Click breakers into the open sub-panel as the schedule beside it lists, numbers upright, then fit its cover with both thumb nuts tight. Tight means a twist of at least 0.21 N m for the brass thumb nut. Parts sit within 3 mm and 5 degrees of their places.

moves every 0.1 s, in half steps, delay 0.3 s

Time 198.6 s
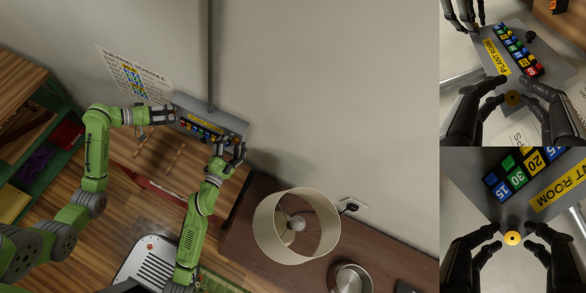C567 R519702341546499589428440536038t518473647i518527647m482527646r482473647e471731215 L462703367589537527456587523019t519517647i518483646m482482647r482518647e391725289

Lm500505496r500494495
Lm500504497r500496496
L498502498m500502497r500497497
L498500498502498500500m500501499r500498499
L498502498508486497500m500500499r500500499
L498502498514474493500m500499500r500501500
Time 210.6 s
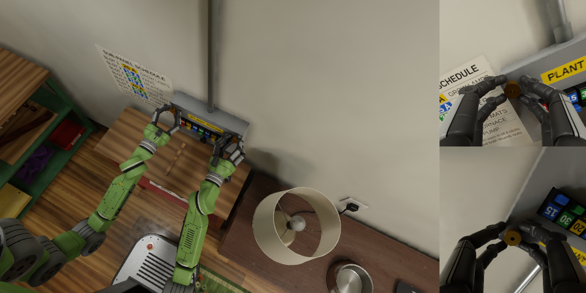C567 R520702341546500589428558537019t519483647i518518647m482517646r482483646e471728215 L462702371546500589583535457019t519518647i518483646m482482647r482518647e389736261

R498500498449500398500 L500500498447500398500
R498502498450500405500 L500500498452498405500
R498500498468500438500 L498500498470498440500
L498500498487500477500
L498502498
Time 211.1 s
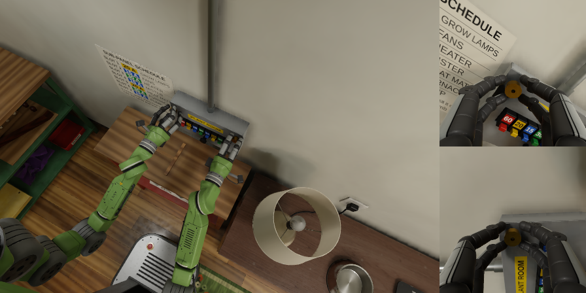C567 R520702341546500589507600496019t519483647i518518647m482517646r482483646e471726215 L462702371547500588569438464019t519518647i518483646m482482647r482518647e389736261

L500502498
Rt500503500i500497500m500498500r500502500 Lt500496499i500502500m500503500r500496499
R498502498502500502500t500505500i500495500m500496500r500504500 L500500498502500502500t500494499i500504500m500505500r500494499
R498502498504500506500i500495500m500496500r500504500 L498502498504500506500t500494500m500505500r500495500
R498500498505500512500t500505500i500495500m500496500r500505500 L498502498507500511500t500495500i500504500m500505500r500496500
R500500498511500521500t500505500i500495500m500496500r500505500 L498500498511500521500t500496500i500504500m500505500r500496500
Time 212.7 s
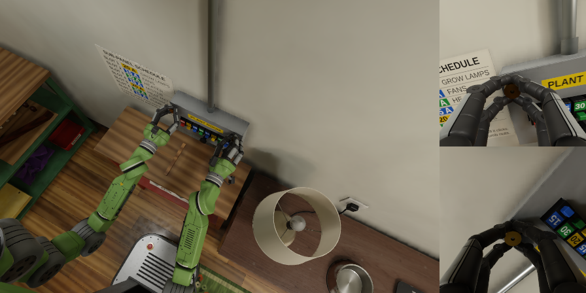C567 R520702341546500589428559537000t519494647i518506647m482507646r482494646e471728215 L462702371546501589583535457000t519504645i518492646m482495646r482506646e389736261

R498502496552500600500t499528481i500463471 L498502496554500600500
R498502496551500602500 L498502496554500600500
R498502496551500602500i500462470 L498502496552500600500
R496502498552500600500m500462471 L498502496551500602500t499478485r500462470
R496500498554500600500t499529480 L498502496551500602500t499479486
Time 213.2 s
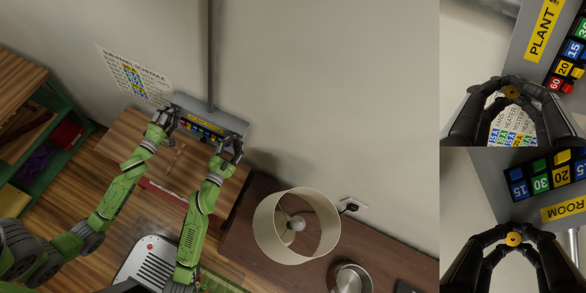C567 R520702342546500589418462542000t519496645i518503645m482505645r482499643e472730216 L462702371546500589516598491000t519500643i518493646m482498644r482505645e389735260

R498502498554500600500r500534473 L500502496552500600500
R498502498552500600500 L500502496552500600500
R496500496551500602500 L500502496551500602500m500534473
R498500498551500602500 L500504496551500602500i500541469
R498500498554500600500 L500504496554500600500i500541468
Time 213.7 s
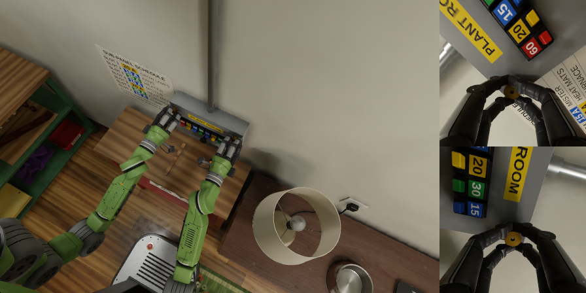C567 R520702342546499589487401506000t520496646i518503645m482506645r482499643e472731217 L462702371546500589434567534000t519498642i518492646m482499644r482505646e389734260

R498500496554500600500 L500504496552500600500r500460469
R498500498552500600500m500461470 L500504496551500602500
R498500498552500600500 L498504496551500602500
R498500496551500602500 L498504496551500602500r500459468
R498500496553500602500 L498504496552500600500
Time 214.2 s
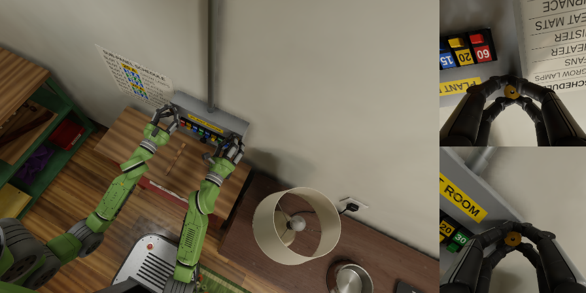C567 R520702342546500589568436464000t520496645i518503645m482506645r482500643e472732217 L462701371546499589415471543000t519498642i518491647m482499643r482507646e389733260

R498500496552500600500 L498504496552500600500
R498500496552500600500 L498504496551500602500
R498500496548502593500 L498504496548500595500
R498500496532502560500 L498504496532500560500
L498504496513500523500r500458467
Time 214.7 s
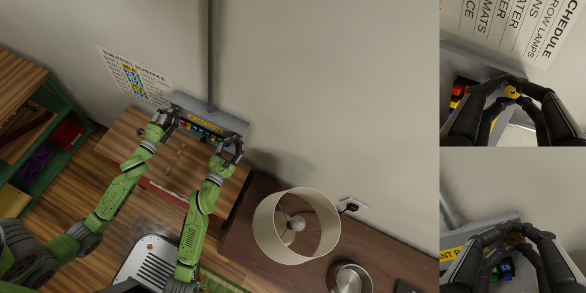C567 R520702342546501589584533457000t520495646i518503645m482506646r482500643e472733217 L462702371546500589478403511000t519498642i518491647m482500643r482507646e388732259

hold
R498500496500500500500
hold
hold
R498500496502500500500i500463471m500462470r500533474 L498502498502500502500i500541469m500533475
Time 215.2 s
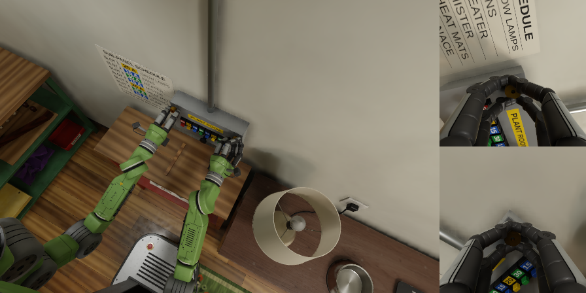C567 R520702342546500589559575469000t520496646i518503645m482506646r482500643e472734218 L462702371546500589523403488000t519498642i518491647m482500643r482508647e388731259

R498500496502500502500t498521487i500472481m500471480r500524484 Lt499487492i500532479m500523484r500468478
R498500496498500498500t498503496i500495495m500493494r500502497 L498502496498500498500t499505501i500511493m500501498r500490493
R498500496493500488500t499488501i500513502m500509501r500485503 L498502496493500488500t499517504i500494499m500484503r500507499
R498500496477500452500t499487501i500515502m500512501r500483503 L500500498477500452500t499517504i500492500m500483504r500509500
R496500496459500419500t499487502i500516503m500513503r500483504 L500498496459500419500t499515504
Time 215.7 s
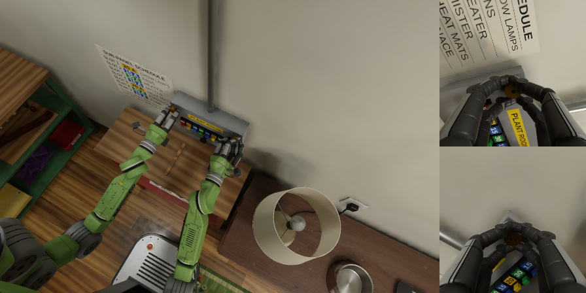C567 R520702342546501589558576470000t520496646i518503645m482506646r482500643e472734218 L462702371547500589524404487000t519499642i518491647m482500643r482509647e388731259

R498500496448500400500t499495501i500511502r500489502 L500498496448500402500t499508502m500492502
R500500498447500398500i500503501m500503501r500496501 L500502498447500398500t500502500r500502500
R500504500447500398500r500500501 L500502500447498398500m500499500
R498504500449500398500i500498500r500501500 L498502500447500398500i500499500
R498502498449498398500m500499500 L498500498447500398500
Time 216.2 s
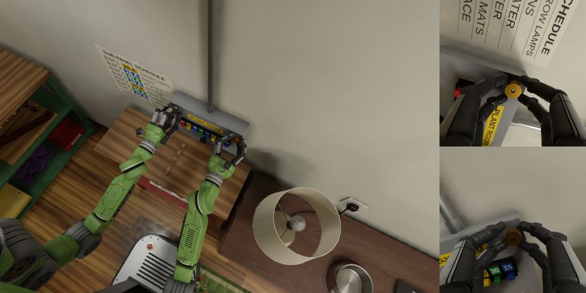C567 R520701341546500589587519454021t518482647i518519647m482518647r482481647e472733217 L462702371547500589466408518019t518519647i518483647m482483647r482517647e388732259

R498502498447500398500 L498500498449500398500
R500500498447500398500 L500500496449500398500
R498500498449500398500 L500502498447500398500
R500500498449500398500 L500502498447500398500
R498502498447500398500 L498500498447500398500
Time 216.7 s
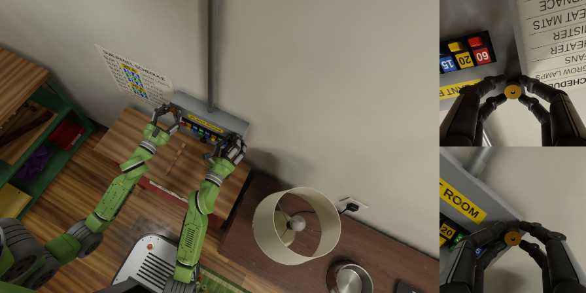C567 R520702342547500588558425469020t518482647i518518647m482518647r482482647e472732217 L462702371546499589412486545019t518518646i518483647m482483646r482518647e388732259

R498502498447500398500 L498500498447500398500
R498500498449500398500 L498502498447500398500
R500502498449500398500 L500502498449500398500
R500500498447500398500 L500502498449498398500
R500502498447500398500 L500500498449500398500
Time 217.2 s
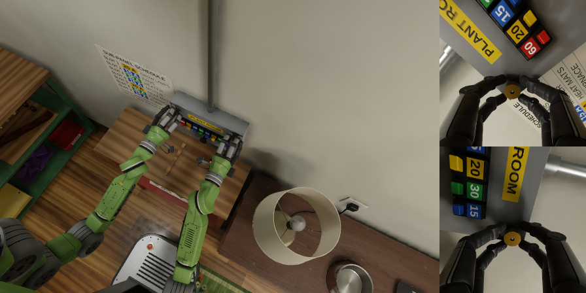C567 R520702342546500589472405514020t518482647i518518647m482517647r482482647e472731216 L462702371546500589445579528019t518518646i518482647m482483646r482518647e389733260

R498502498447500398500 L498500498447500398500
R498502498449500398500 L498500498447500398500
R498500498449500398500 L498500498449500398500
R500500498449500398500 L500502498449500398500
R498502498447500398500 L500502498447500398500
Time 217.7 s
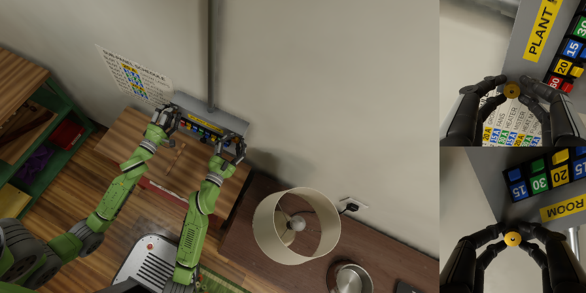C567 R520702342546500589413479545020t518482647i518518647m482517647r482482647e471729216 L462702371546501589532593483019t518518646i518482647m482483646r482518647e389734260

R498500498447500398500 L500502498447500398500
R498502498449500398500 L498502498449500398500
R500500498449500398500 L498500498449500398500
R500502498449500398500 L498500498447500398500
R498500498449500398500 L500502498447500398500
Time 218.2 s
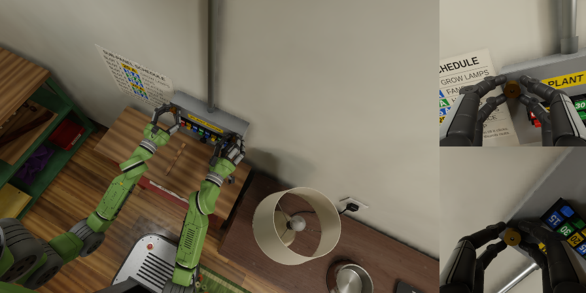C567 R520702342546500589440574530020t518482647i518518647m482517647r482482647e471726215 L462702371546501589587515454019t518518646i518482647m482483646r482518647e389734260

R498502498450500405500 L500502498450498405500
R498502498468500440500 L500500498468498440500
R500500498489500477500 L498500498489500477500
hold
R498500498500500500500 L498502498500500500500
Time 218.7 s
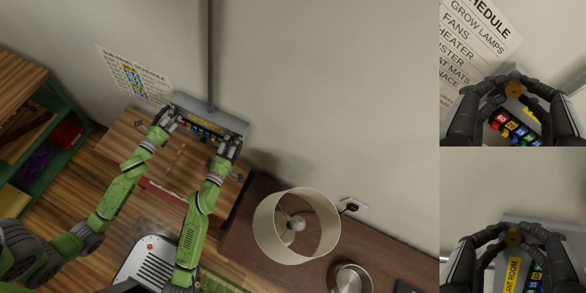C567 R520702342546501589521597488020t518482647i518518647m482517647r482482647e471724214 L462702371546500589560426469019t518518646i518482647m482483646r482518647e389735260

hold
hold
R498502498502500502500t500504500i500496500m500496500r500503500 L500500498502500504500t500498500i500503500m500502500r500497500
R500502498504500506500t500506500i500494500m500494500r500505500 L500500498504500506500t500496500i500505500m500505500r500495500
R500500498507500511500t500506500i500494500m500494500r500505500 L500500498507500511500t500496500i500505500r500495500
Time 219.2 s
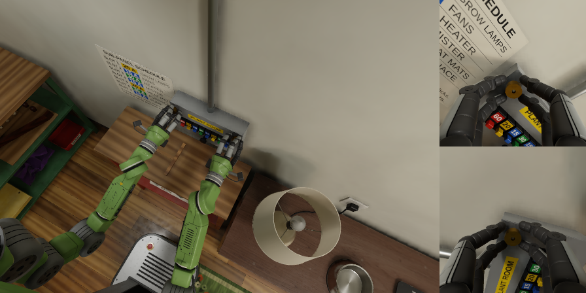C567 R520702342546501589525596486020t518482647i518518647m482517647r482482647e471723214 L462702371546500589556423471019t518518646i518482647m482483646r482518647e389735260

R498500498511500521500t500506500i500494500m500494500r500505500 L498502498511500521500t500496500i500506500m500505500r500495500
R498502498527500550500t500506500i500494500m500494500r500505500 L498502498527500550500t500496500i500506500m500505500r500495500
R498502498543500581500t500506500i500494500m500494500r500505500 L498502498543500581500t500496500i500506500m500505500r500495500
R498502498550500597500t500505500i500494500m500494500r500506500 L500502498550500597500t500496500i500506500m500505500r500495500
R498502498552500600500t500502499i500496499m500498499r500506499 L500502498552500600500t500498500i500501499m500505500r500497500
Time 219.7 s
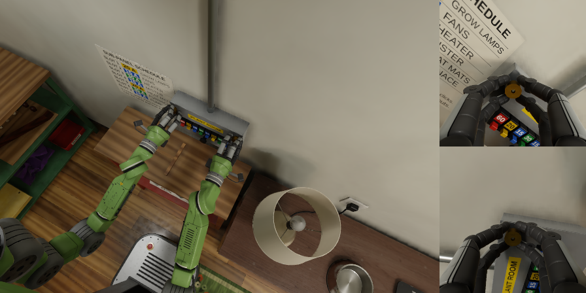C567 R520701341546500589513599493005t518490647i518511647m482511647r482488647e471724214 L462702371546500589566433466008t518513646i518489647m482488647r482512647e389735260

R500502500552500600500t500508496i500489495m500489495r500509496 L500502498552500600500t500496498i500510495m500507497r500492496
R500500500551500602500t500520488i500473483m500472483r500524485 L500502498551500602500t500484492i500527485m500524487r500475486
R498500498551500602500t500530480i500461470m500460470r500536473 L500502498551500602500t500474484i500539473m500536474r500462473
R498500498552500600500t500531479i500460467m500458467r500539470 L500504496552500600500t500472482i500541468m500539469r500459469
R498500496552500600500i500463470r500535472 L498504494552500600500t499476484i500539469m500536471
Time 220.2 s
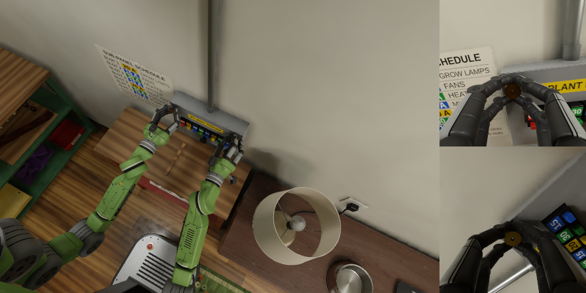C567 R520702342546500589434567534000t518493647i518505647m482506647r482494646e471726215 L462702371546500589586525456000t519508646i518493646m482494646r482507646e389734260

R498502496551500602500m500461469r500535473 L498504496551500602500
R498502496553500602500 L498504496551500602500m500536472
R498502496552500600500m500461468 L500504496551500602500
R498502496552500600500 L500504496551500602500i500541467
R498502496551500602500 L498504496551500602500
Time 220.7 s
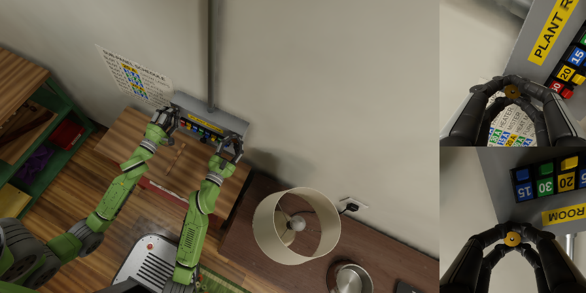C567 R520701342546500589415471544000t520496646i518502644m482503646r482497644e471728216 L462702371545500589525596487000t520502643i518495646m482498644r482504645e389733260

R498502496551500602500 L500504496552500600500
R498504496552500600500 L500504496552500600500
R498504496552500600500 L500504496551500602500
R498502496552500600500 L500504496551500602500
R496502496551500602500 L500504496552500600500i500543465
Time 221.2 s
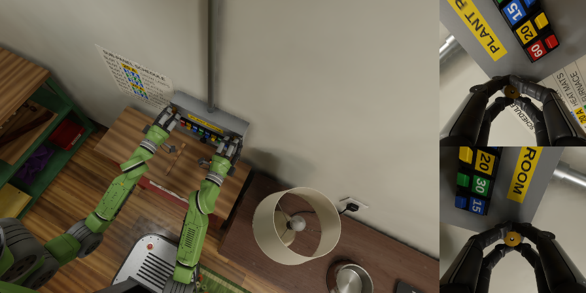C567 R520701342546500589478403511000t520495646i518502644m482504646r482497644e472730216 L462702371546499589440574531000t520500642i518494647m482498644r482504646e388732259

R496502496553500602500i500464471 L500504496552500600500r500460468
R496502496554500600500m500460468 L498504496551500602500
R496502496552500600500 L498504498551500602500
R496502498552500600500 L498504498552500600500
R496502498551500602500 L498504498552500600500
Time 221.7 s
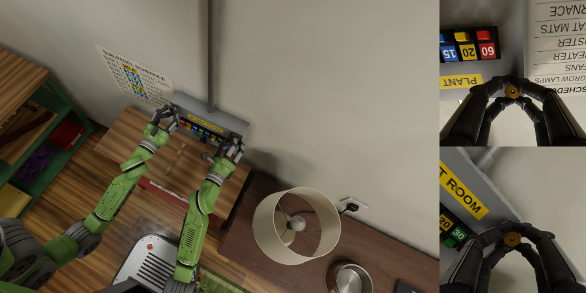C567 R520702342546500589562429467000t520495646i518502644m482504646r482498644e472731217 L462701371546500589413481545000t520500642i518493648m482499644r482506646e388731259

R496502496551500602500 L498504498552500600500
R496500496553500602500m500459467 L498504498554500600500
R496500498554500600500 L498502498554500600500
R496500498548500593500 L498502498550500593500
R496500496530500560500 L498502498532500560500
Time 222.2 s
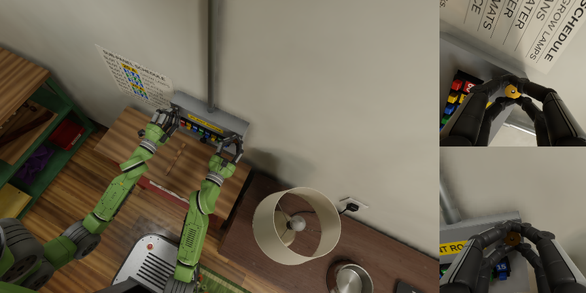C567 R520702342546501589586523455000t520495646i518501644m482504646r482498644e472732217 L462702371546500589469406516000t520500642i518493648m482499643r482506647e388729258

R498500498513500523500 Lr500457466
R498500498 L498502498502500504500t498481488i500541468m500532476r500460469
Lt499487493i500534477m500525484r500467478
Rt498527482i500467475m500461470r500531477 Lm500524484
R498500498500502500500t498525484i500470479m500465475r500527481 Li500533478m500524485r500467479
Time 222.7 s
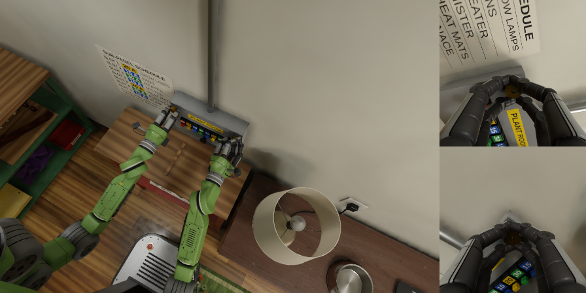C567 R520702342546500589559575469000t520495646i518501644m482506647r482498643e472733217 L462702371547500588523403488000t520500642i518493648m482499643r482507647e387728258

R498500498502500502500t498517489i500480487m500475483r500519488 L500500498502498502500t499493496i500524485m500515491r500476485
R496500498502500502500t499500497i500500498m500495495r500500499 Lt499506501i500505494m500498499r500494494
R498500498500500498500t499489500i500515502m500510499r500486503 L498500498498500498500t499516504i500491498m500485503r500508499
R496500496493500488500t499488501i500517503m500512500r500484503 L498500496493500488500t499516505i500489500m500483504r500510501
R496500494477500454500t499488503i500518504m500513502r500482505 L498500494477500454500t499515504i500486502m500484504r500510502
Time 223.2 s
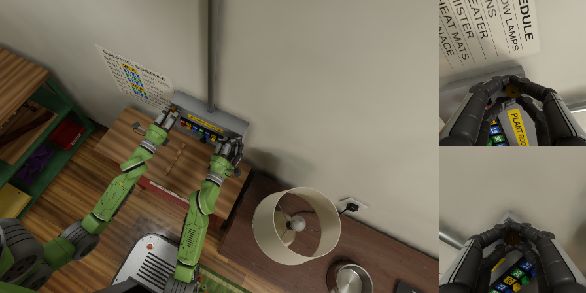C567 R520702342546501589558575469000t520495646i518501644m482506647r482498643e472733218 L462702371546500589524404488000t520501642i518493648m482499643r482508648e387728258

R498500496459500419500t499495501i500512502m500507501r500490502 L498500496459500419500t499506501i500493501r500506501
R500502500450500401500t499499500i500503500r500497500 L500500500450500403500t499501500i500498501m500497501r500502500
R500504500447500398500i500499500m500500501r500501500 L500502500449500398500
R500504500447500398500m500499500 L500502500447500398500t500498500i500501500m500501500
R498502498449500398500i500498500m500499500r500501500 L500502498447500398500
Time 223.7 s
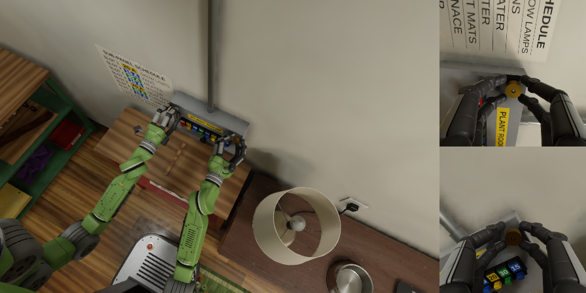C567 R520701341546500589582539458022t518482647i518520647m482518646r482481647e472733217 L462702371546500589484402508022t518519647i518482647m482482647r482518647e387728258

R498498498449500398500 L498498496449500398500
R498500498449500398500 L498500496449500398500
R498502498449500398500 L498500498447500398500
R500502498447500398500 L500502498447500398500
R500502498447500398500 L500502498447500398500
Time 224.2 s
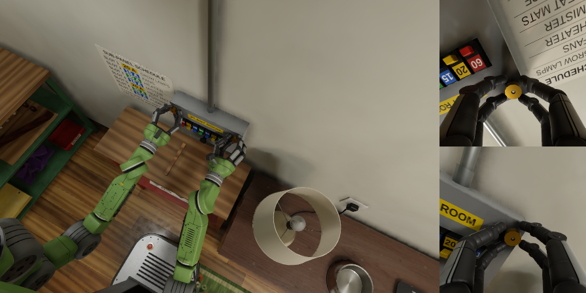C567 R520701342547500589571440463020t518482646i518518647m482517647r482482647e472732217 L462702371546500589416466543019t518517647i518483647m482482647r482518647e388730259

R498500498449500398500 L500502498449500398500
R498502498449500398500 L498500498449500398500
R498500498447500398500 L500500498447500398500
R500500498447500398500 L500502498447500398500
R498502498447500398500 L500502498449500398500
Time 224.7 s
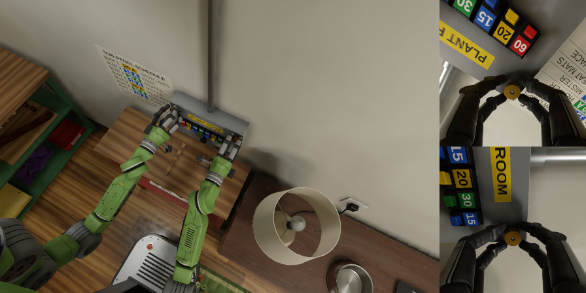C567 R520702342546500589490401505019t518482646i518518647m482517647r482482647e472730216 L462702371546500589432564535018t518517647i518483647m482482647r482518647e388731259

R498502498449500398500 L498500498449500398500
R498500498449500398500 L498500498447500398500
R500500498449500398500 L498500498447500398500
R500502498447500398500 L500502498449500398500
R500502498447500398500 L500502498449500398500
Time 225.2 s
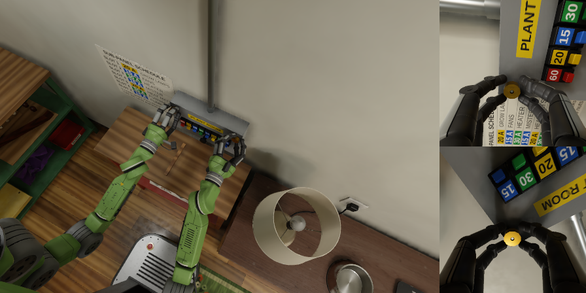C567 R520702342546499589419459542019t518482646i518518647m482517647r482482647e471729216 L462702371546500589515599492018t518517647i518483647m482482647r482518647e388732259

R498502498447500398500 L500502498447500398500
R498500498449500398500 L498500498447500398500
R498500498449500398500 L498502498449500398500
R498502498449500398500 L498502498449500398500
R498502498449500398500 L498500498447500398500
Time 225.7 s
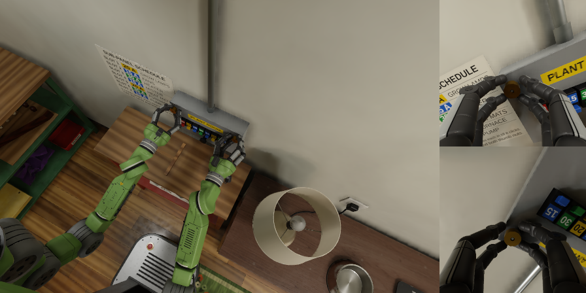C567 R520702342546500589428559537019t518482646i518518647m482517647r482482647e471726215 L462702371546501589583535456018t518517647i518483647m482482647r482518647e389733260

R500500498449500398500 L500500498446500400500
R500500498450500405500 L500502498450500407500
R498500498468500440500 L500502498470500440500
R498502498487500477500 L498500498488498475500
hold
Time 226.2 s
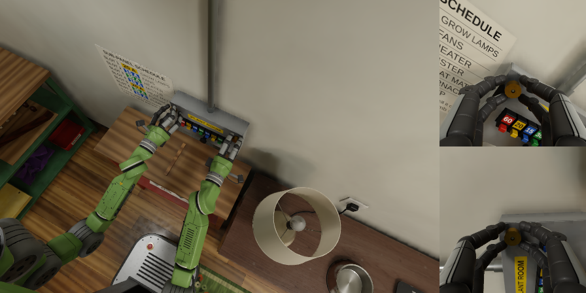C567 R520701342546500589508600496019t518482646i518518647m482517647r482482647e471723214 L462702371547500588569438464018t518517647i518483647m482482647r482518647e389734260

L500500498500500500500
hold
hold
R498502498502500502500t500503500i500497500m500497500r500503500 L498502498502500504500t500496500i500503500m500504500r500497500
R498502498504500506500t500505500i500495500m500495500r500505500 L498502498504500506500t500494500i500505500m500506500r500494500
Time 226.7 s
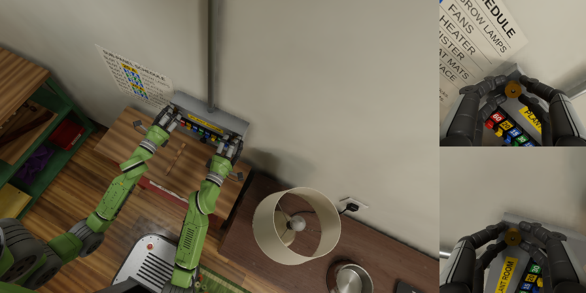C567 R520702342546501589526596486019t518482646i518518647m482517647r482482647e471722214 L462702371546500589556423471018t518517647i518483647m482482647r482518647e389734260

R498500498507500511500i500495500m500495500 L498502498507500511500t500494500i500505500
R498500498511500521500t500505500i500495500m500495500r500505500 L500500498511500521500t500494500i500505500m500506500r500494500
R498500498527500550500t500505500i500495500m500495500r500505500 L500502498527500552500t500494500i500505500m500506500r500494500
R500500498543500581500t500505500i500495500m500495500r500505500 L500502498543500581500t500500499i500505500m500506500r500494500
R500502498550500597500t500499500i500495500m500495500r500505500 L498502498550500595500i500506500m500506500r500494500
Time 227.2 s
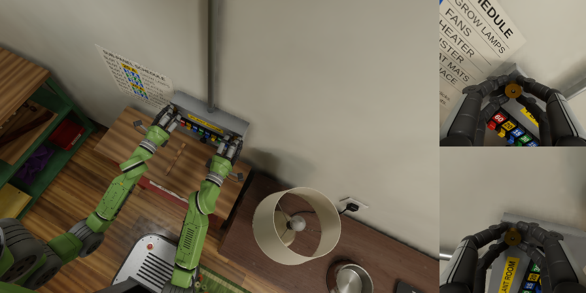C567 R520702342546500589520597489010t518487646i518513647m482513647r482487647e471722214 L462702371546500589561428468008t518511647i518487647m482488647r482513647e389734260

R500502498552500600500i500495500m500494500r500505500 L500502498552500600500t500500499i500504499m500502499r500498499
R498502498552500600500t500507497i500492496m500491496r500508496 L500502498551500602500t500486495i500517491m500517491r500483491
R498502498552500600500t500520491i500476486m500475485r500524486 L500502498551500602500t500475487i500531479m500532478r500468478
R500500500551500602500t500529483i500464472m500463471r500537472 L500502496552500600500t500470480i500540468m500540467r500459467
R498500498551500602500t500529481i500463470m500461468r500538470 L498504496552500600500t499475483i500537471m500538470r500460469
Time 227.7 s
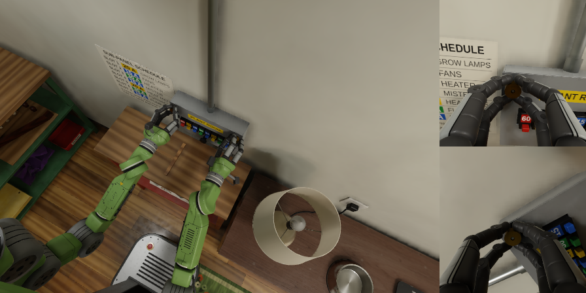C567 R520702342545500589455586523002t518489647i518507647m482508648r482492647e471725214 L462702371546500589589495454002t519510646i518492647m482493648r482508648e389733260

R498500496551500602500i500466473m500462470r500535473 L498502496552502600500r500461470
R498502496552500600500 L498502494551500602500m500536472
R498502496552500600500i500467474 L498502496553500602500t499477484i500539470
R498502496552500600500 L498502496551500602500r500461469
R498502496551500602500 L498502496552500600500i500540469
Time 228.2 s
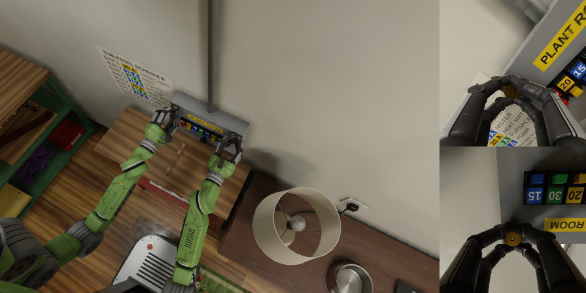C567 R520702342546500589411501546000t519495645i518500643m482504645r482498643e471727215 L462702371546500589550583474000t520500643i518494646m482499644r482505645e389732260

R498502496551500602500 L498502496552500600500
R498502496552500600500 L498502496552500600500t499479486
R498502496552502600500 L500502496551500602500
R498502496551500602500r500534474 L500504496551500602500
R498502496553500602500 L500504496552500600500
